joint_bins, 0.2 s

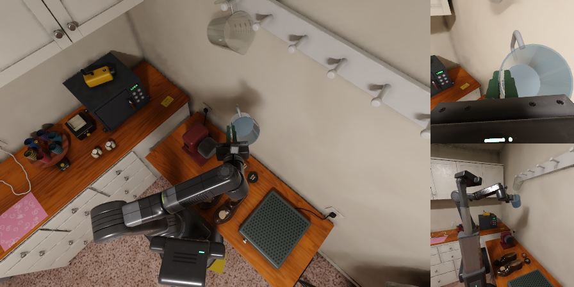R joints 117 -2 75 73 76 104, 51 -428 719, 68 -70 -20, -70 -71 11, 7. Torso joints 540. Camera -160 -112 1450, 27 -30 -92, -73 -69 1

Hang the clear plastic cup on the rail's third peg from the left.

131 137 104 143 129 157 0 128
